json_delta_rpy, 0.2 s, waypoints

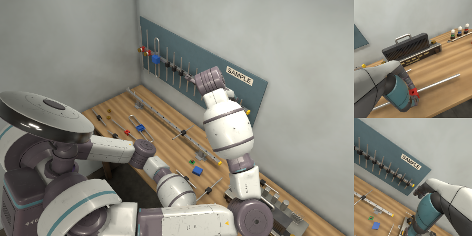R 687 -157 508, 0 0 -100, 100 0 0, 119, tips 21 -14 152, 30 130 154, 6 130 155. L 518 -432 28, 5 -21 -98, -100 -2 -4, 6, tips 21 -38 153, 24 -77 154, 9 -54 88. Base. Camera 10 -599 1211, 51 52 -68, 74 -68 4

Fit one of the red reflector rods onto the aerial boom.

{"right": {"position": {"x": -0.3, "y": -0.1, "z": 0.0}, "thumb": {"thumb_x": 0.0, "thumb_y": 0.1, "thumb_z": 0.0}}, "left": {"position": {"x": 1.5, "y": 2.8, "z": 17.4}, "rotation": {"roll": 0.0, "pitch": 0.0, "yaw": 0.2}, "grip": 0.00, "thumb": {"thumb_x": 2.5, "thumb_y": -21.0, "thumb_z": -6.5}, "index": {"index_x": 3.1, "index_y": 20.6, "index_z": -6.9}, "middle": {"middle_x": 0.0, "middle_y": 0.0, "middle_z": -4.1}}, "base": {"forward": -0.1, "left": 0.1, "turn_left": 0.0}}
